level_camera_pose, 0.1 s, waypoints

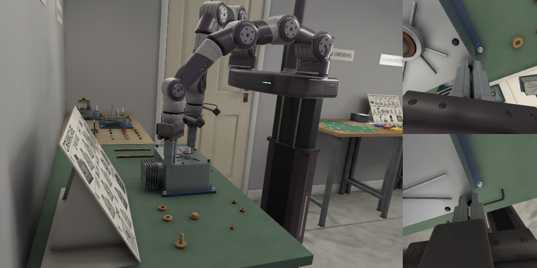R -14 311 1159, 0 100 0, -18 0 98, 8. L -75 312 941, 0 100 0, -32 0 -95, 9. Base. Camera 426, 2 23 97, 100 -8 0
R496578540500600500482500598008 L481578485500600500468500405009 B500500500

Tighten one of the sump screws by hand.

R497578540501600501547499588000 L481578485500600500415500448000
